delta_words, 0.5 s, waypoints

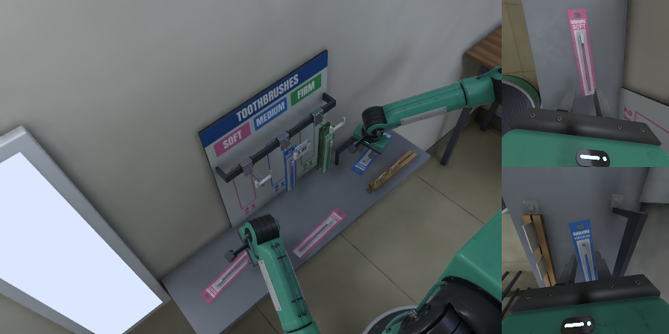R 272 1152 889, 2 98 18, -77 -10 63, 35. L -151 1120 508, -31 94 12, -41 -24 88, 35. Base. Camera 1217, -10 80 60, 99 13 0

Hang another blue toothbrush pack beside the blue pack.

R down 7 away 1 tipaway 0 L left 101 down 31 near 53 ccw 18 tipright 14 B500500500
